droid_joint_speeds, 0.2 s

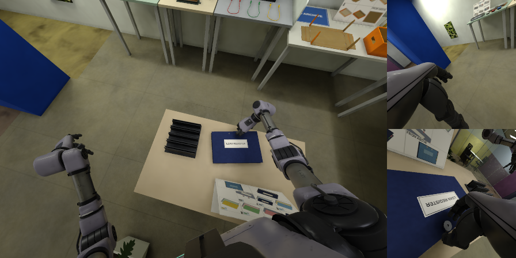R joints 15 31 58 64 -95 -120, 375 -450 843, 2 0 -100, -19 98 -1, 38, tips 15 20 124, 23 73 125, 5 73 125, -11 40 66, -27 38 59. L joints 14 23 95 10 -68 27, 576 432 1047, 14 -6 -99, -92 -39 -11, 96, tips 15 12 123, 26 -105 124, 5 -106 125, -16 -106 122, -40 -102 103. Torso joints 614. Base. Camera 212 -21 1702, 34 -14 -93, -37 -93 0

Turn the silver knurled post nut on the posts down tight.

[0.59, -0.44, -0.71, -1.39, -0.66, -1.92, 0.60, 0.000, 0.000, 0.000, 0.000, 0.000, 0.000, 0.000, 0.000, 0.000, 0.000, 0.000, 0.000, 0.000, 0.000, 0.000, 0.00, 0.00, 0.00, 0.00, 0.00, 0.00, 0.00, 0.000, 0.000, 0.000, 0.000, 0.000, 0.000, 0.000, 0.000, 0.000, 0.000, 0.000, 0.000, 0.000, 0.000, 0.000, 0.000, 0.000, 0.000, 0.00]
